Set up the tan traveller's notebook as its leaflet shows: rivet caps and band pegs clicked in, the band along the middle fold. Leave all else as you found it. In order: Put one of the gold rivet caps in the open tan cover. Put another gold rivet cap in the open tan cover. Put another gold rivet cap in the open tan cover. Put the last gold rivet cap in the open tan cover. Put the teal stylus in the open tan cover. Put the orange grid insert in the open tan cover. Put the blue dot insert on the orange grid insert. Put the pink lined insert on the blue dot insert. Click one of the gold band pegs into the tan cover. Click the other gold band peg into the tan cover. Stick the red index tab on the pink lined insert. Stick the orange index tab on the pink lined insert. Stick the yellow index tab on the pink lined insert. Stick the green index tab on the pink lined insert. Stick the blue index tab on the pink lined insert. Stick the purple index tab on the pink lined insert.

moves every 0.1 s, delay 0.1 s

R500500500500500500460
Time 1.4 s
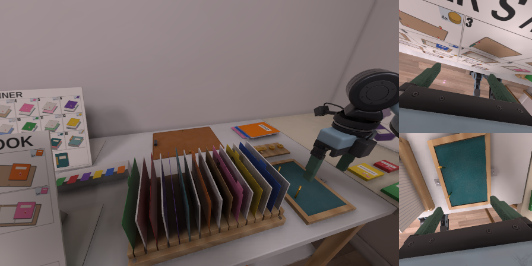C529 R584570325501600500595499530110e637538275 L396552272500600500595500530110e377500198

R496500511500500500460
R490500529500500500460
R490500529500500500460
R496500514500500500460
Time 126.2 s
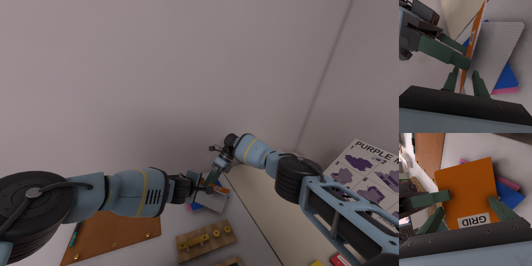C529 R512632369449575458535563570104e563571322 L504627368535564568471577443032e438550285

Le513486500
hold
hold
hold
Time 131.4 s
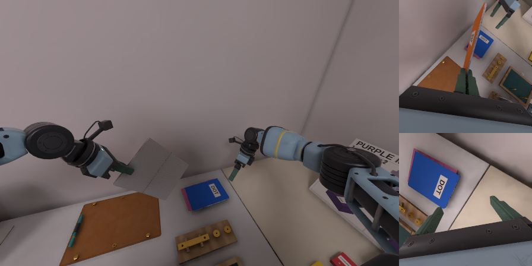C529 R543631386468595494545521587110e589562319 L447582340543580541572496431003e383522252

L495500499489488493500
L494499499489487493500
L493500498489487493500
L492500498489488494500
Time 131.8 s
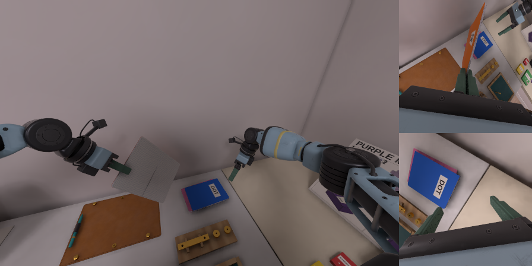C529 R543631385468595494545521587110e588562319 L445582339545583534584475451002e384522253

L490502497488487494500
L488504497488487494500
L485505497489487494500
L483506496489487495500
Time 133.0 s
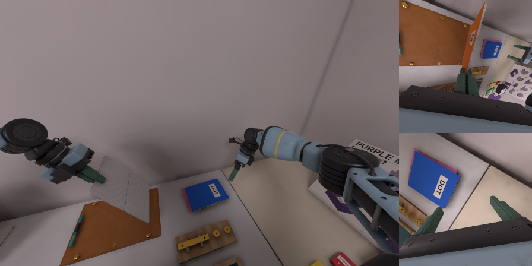C529 R543631386468595494545521587110e588562319 L425589334548586515583450525002e380529251

hold
L500499500
hold
hold
hold
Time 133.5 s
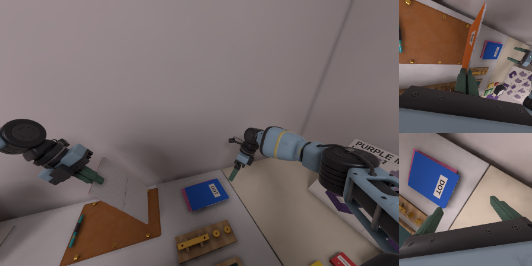C529 R543631386468595494545521587110e588562319 L425589334548587516583450526002e380529251

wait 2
R501499500 L501498499
hold
L500499499
hold
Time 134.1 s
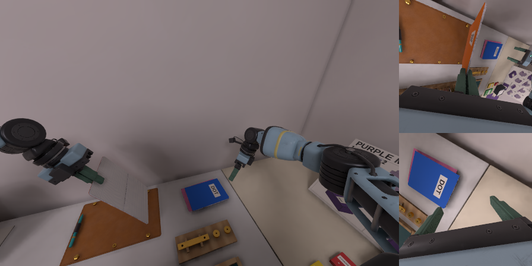C529 R543631386468595494545521587110e588562319 L425588334548587516583450525002e380529251

hold
hold
Le504491502
Le507485503
Le508483503
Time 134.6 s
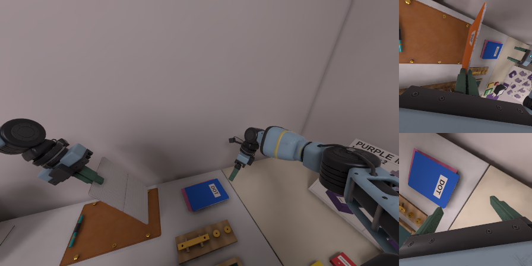C529 R543631385468595494545521587110e589562319 L425588334548587515583450525002e381525251

Re499498499 Le510483503
Le510484503
Le511485504
L500498500e512484504
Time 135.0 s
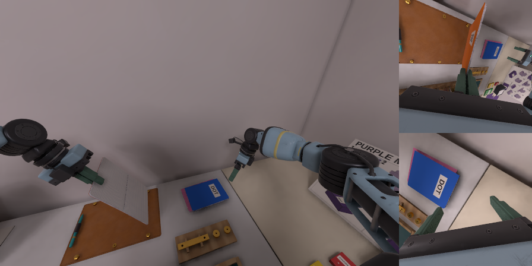C529 R543631386468595494545521587110e589562319 L425589334548586515583450526002e386518252

L500498500
hold
hold
L497518496500501500500e491515500
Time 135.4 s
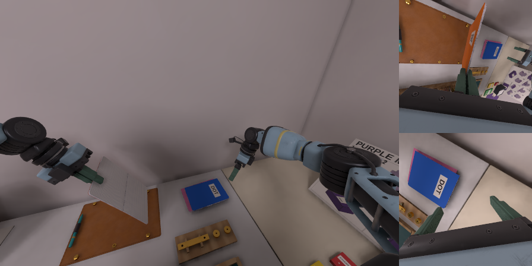C529 R543631386468595494545521587110e589562319 L425588334548587515583450526002e387516253

L494535492500502500500e481531498
L483540490e477539493
L473535491e477538489
L474539491e481541491
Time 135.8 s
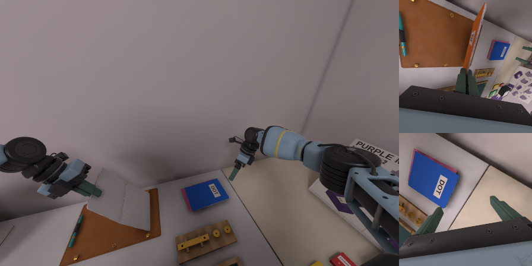C529 R543631385468594494545521587110e589561319 L419602330548587515583450524002e381526251

L480538493e486539493
L487534495e492532497
L493528497e496526500
L497519499e498518500
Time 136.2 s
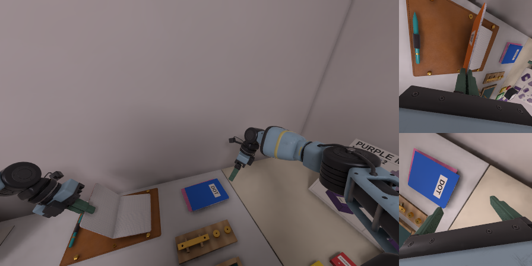C529 R543631385468595494545521587110e589562319 L412618328548586515583450524002e375543248

L498513499e500508501
L499507499e501502503
Le500501501
L500500500500500501500
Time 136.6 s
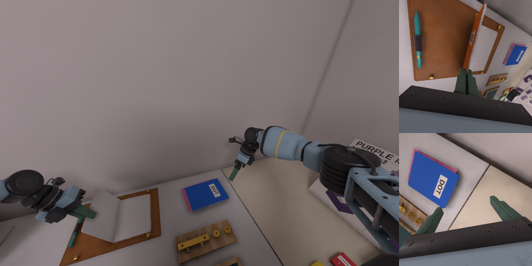C529 R543631385468595494545521587110e589562319 L411622328548586515583449524002e374547248

hold
hold
hold
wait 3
L501500502500501500500
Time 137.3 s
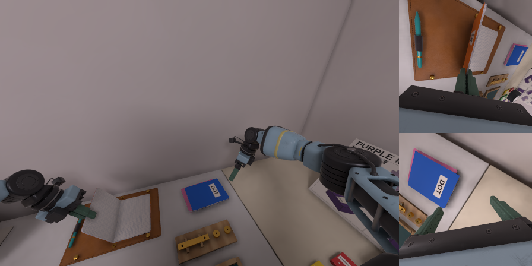C529 R543631385468595494545521587110e589562319 L411623328548587515583450524002e374547248

L502500504
hold
hold
hold
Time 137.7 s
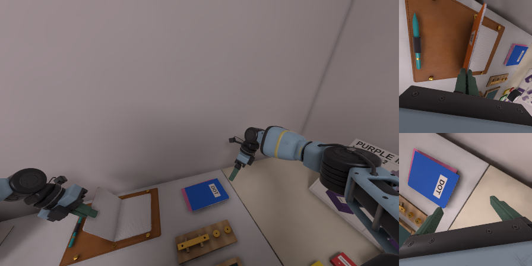C529 R543631385468595494545521587110e589562319 L411623329548587514584450523002e375548249

hold
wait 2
Le503492504
Le505486506
Le506484507
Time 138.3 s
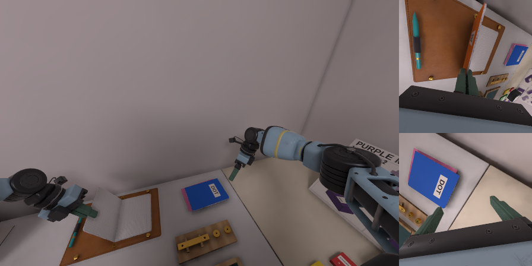C529 R543631386468595494545521587110e589562319 L412623329548587514583450523002e376545250

R500501500 L500500500e507484507
Le508485508
Le508486507
L499500500e507489506
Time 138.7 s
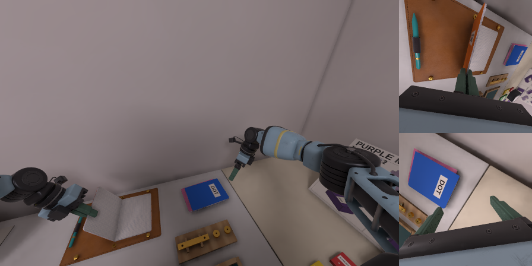C529 R543631386468595494545521587110e588562319 L412623329548587514583450524002e379538254

Le504493503
hold
hold
hold
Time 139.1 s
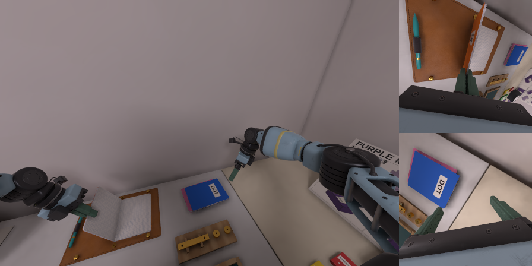C529 R543631386468595494545521587110e588562319 L411623329548587514583450524002e380536254

hold
L500500500500500500521
hold
hold
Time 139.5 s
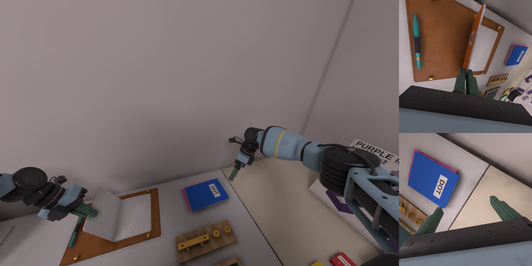C529 R543631386468595494545521587110e588562319 L411623329548587514584450524012e380536254

hold
hold
L498500499500500499500
L495501497500500498500
L489509495501500496500e489517489
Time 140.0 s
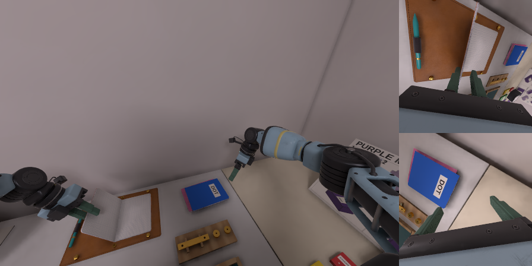C529 R543631386468594494545521587110e588562319 L411623329549586514583449524023e379537254

L482518494502500495500e485531486
L479524493502500494500e487537486
L481524494502500494500e491537488
L484523495501500495500e495533491
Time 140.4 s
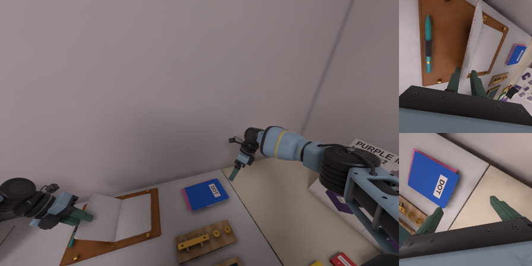C529 R543631386468595494545521587110e588562319 L403631327556582516579442522023e374552248

L487522495501500497500e498528494
L489517496e499521496
L491512498500499499500
L494509497
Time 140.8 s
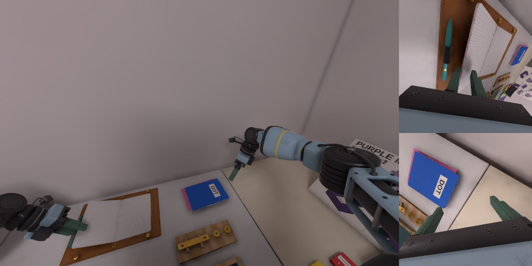C529 R543631386468594494545520587110e589562319 L398638325559579517576439521023e374560246

L495503499500500500500
L491493498e497502494
L486483496
L487484496
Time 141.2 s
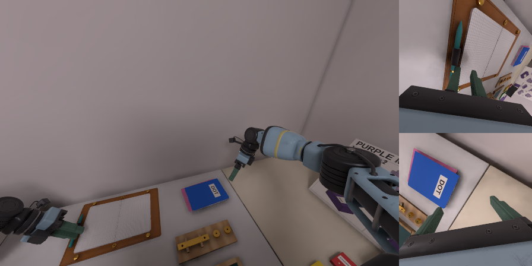C529 R543631386468595494545521587110e588562319 L394638324559579517576438522023e372562244

hold
L500499500
L500500500
hold
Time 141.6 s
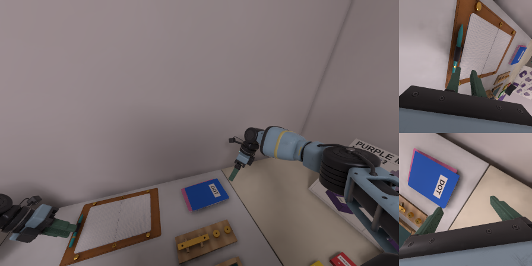C529 R543631386468595494545521587110e588562319 L392635323559579517576438522023e372561243

hold
R479503490503488499500 L519490508508508502509
R458507479506476499500 L537480516517517505500
R450508474507471500500 L544475518520520506500
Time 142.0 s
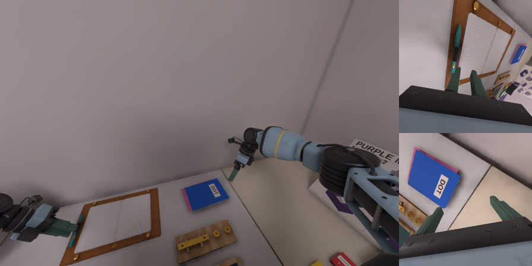C529 R537632383469595493534518593110e587562319 L397632325559578519578439510033e372560243

R452508475508471500500 L543475517519519505500e502489506
R451507475507471500500 L544475518519519505500e504488509
R452507475506472499500e476501505 L543476518519519506500
R452508475507472500500e473501505 L543477517519519507500
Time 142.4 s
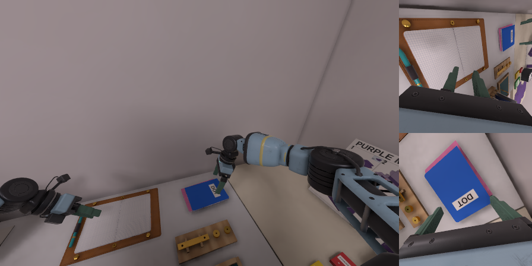C529 R518635373473596491496508600110e581564321 L414622332559577525581447474032e372556245

R455506477506474500500 L540477517519519507500
R473504485503484500500 L535482515519519507500
R491502495 L528490512519518508500
L521496510519518508500
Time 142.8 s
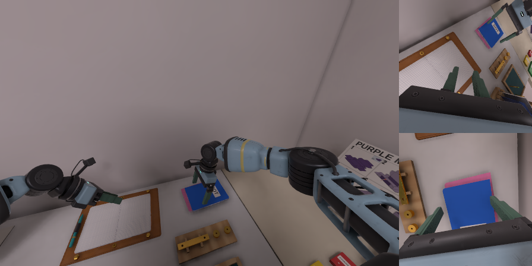C529 R500638364477597490460500592110e570565322 L433613340558575531570473434032e377553251

L514502508519518509500
R500500500500500500500 L510506506519518509500e502506503
L509506506519518509500
L509506506519518510500
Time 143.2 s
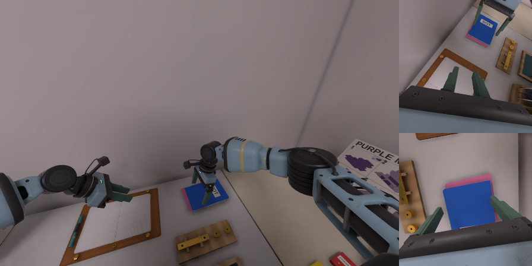C529 R500638364476597489460500592110e570565322 L439613342557573536553500415032e378555253

L509505506518517511500
L509507506518517511500
L511506508519517511500
L517507510519517511500e509506509
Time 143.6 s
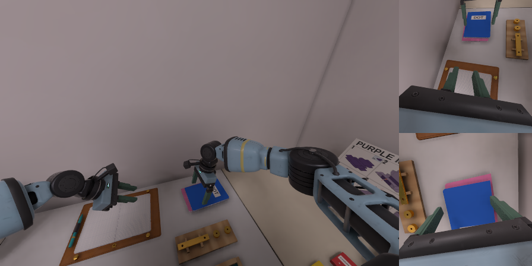C529 R500637364476597490460500592110e570565322 L443615345556571542526532409032e379559254

L523506514518517511500
L530507518518517512500
L536509521518516513500
L539507523519516513500e528504524
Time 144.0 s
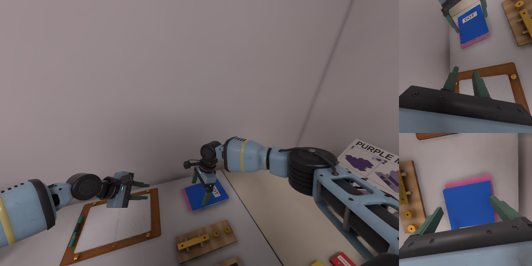C529 R500638364477597489460500592110e570565322 L455619353556568547491562422032e388564262

L539507522518516513500
L539506523518515514500
L536506521517514513500
L523503513511509508500
